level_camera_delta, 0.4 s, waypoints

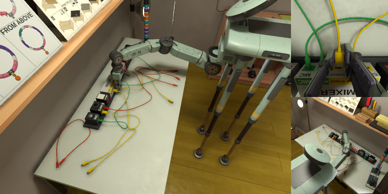R -187 921 956, -1 100 -1, -23 -1 -97, 19. Base. Camera 984, 0 73 68, 100 1 0

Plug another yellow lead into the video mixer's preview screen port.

R500505503500500500482 B500500500
